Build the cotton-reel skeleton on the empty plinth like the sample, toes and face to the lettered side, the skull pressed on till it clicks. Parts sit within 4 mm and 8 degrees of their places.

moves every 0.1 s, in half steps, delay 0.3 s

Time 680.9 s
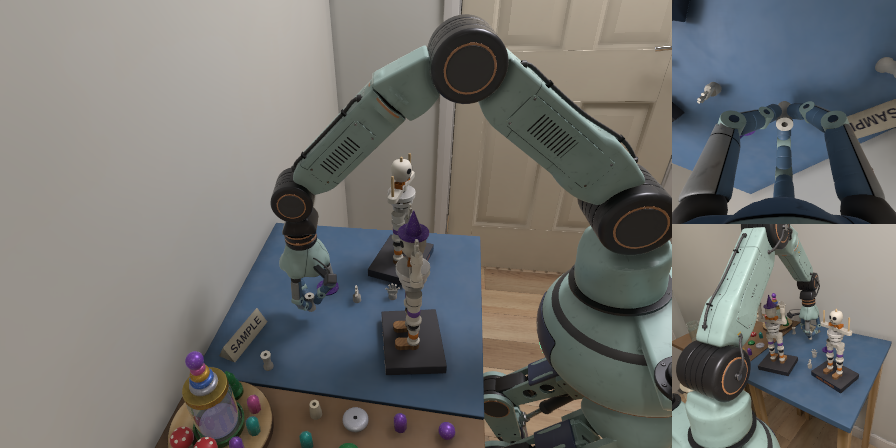C536 R475667428500600500400500491009t500488646i511506646m488507646e545549423

R553418536
R551418536500502498500
R551420536
R551420536
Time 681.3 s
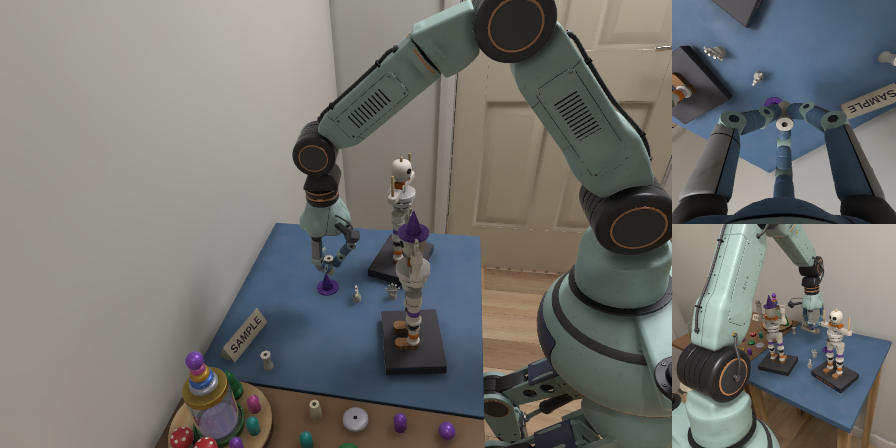C536 R486650436500600500400500492009t500488646i511506646m488507646e561538424

R551420536502502500500
R551420536
R551420536500502498500
R549420536
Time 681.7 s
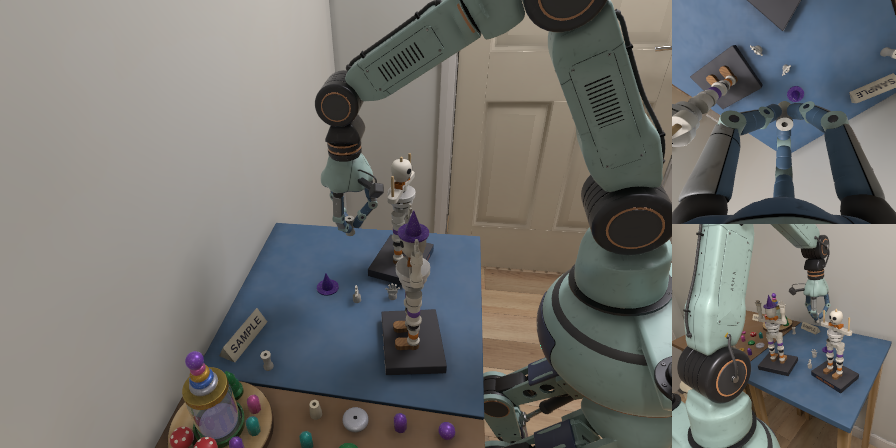C536 R498632444500600500400500493009t500488646i511506646m488507646e576531423

R545428532
R541440528
R531462523502502498500
R523486515
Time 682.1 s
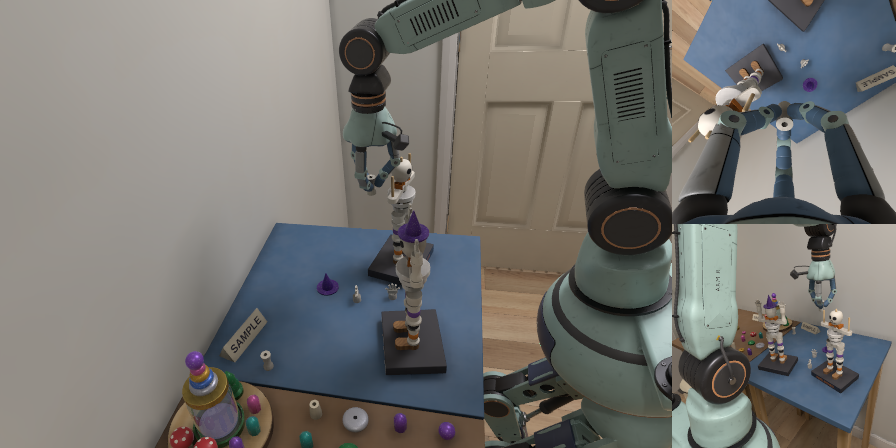C536 R509614451500600500400500494009t500488646i511506646m488507646e588527420

R512508510
R504518504
hold
R500504500
